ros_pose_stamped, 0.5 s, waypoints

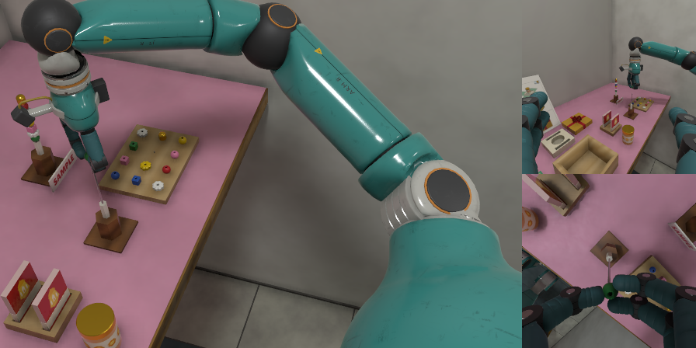R 595 -208 981, -1 0 -100, 73 -68 0, 5, tips 0 -13 129, 12 12 131, -12 6 130. L 399 274 1151, 61 -79 -7, -80 -60 -6, 126, tips 0 75 145, 12 -74 147, -12 -74 147. Base. Camera 162 346 1654, 20 -65 -73, -96 -29 0
right_pose: {position: {x: 0.5951, y: -0.2078, z: 0.9810}, orientation: {x: -0.918, y: -0.397, z: 0.003, w: 0.001}}
right_gripper: {position: 0.0045}
right_thumb: {thumb_x: 0.0000, thumb_y: -0.0129, thumb_z: 0.1290}
right_index: {index_x: 0.0115, index_y: 0.0117, index_z: 0.1307}
right_middle: {middle_x: -0.0115, middle_y: 0.0057, middle_z: 0.1297}
left_pose: {position: {x: 0.3991, y: 0.2738, z: 1.1512}, orientation: {x: 0.645, y: -0.345, z: 0.621, w: 0.283}}
left_gripper: {position: 0.1261}
left_thumb: {thumb_x: 0.0000, thumb_y: 0.0752, thumb_z: 0.1454}
left_index: {index_x: 0.0115, index_y: -0.0741, index_z: 0.1465}
left_middle: {middle_x: -0.0115, middle_y: -0.0741, middle_z: 0.1465}
base: {forward: 0.0000, left: 0.0000, turn_left: 0.000}

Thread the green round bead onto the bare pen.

right_pose: {position: {x: 0.5963, y: -0.2059, z: 0.9693}, orientation: {x: -0.918, y: -0.397, z: 0.003, w: 0.001}}
right_gripper: {position: 0.0000}
right_thumb: {thumb_x: 0.0000, thumb_y: -0.0105, thumb_z: 0.1274}
right_index: {index_x: 0.0115, index_y: 0.0079, index_z: 0.1288}
right_middle: {middle_x: -0.0115, middle_y: 0.0053, middle_z: 0.1290}
base: {forward: -0.0001, left: -0.0001, turn_left: 0.000}
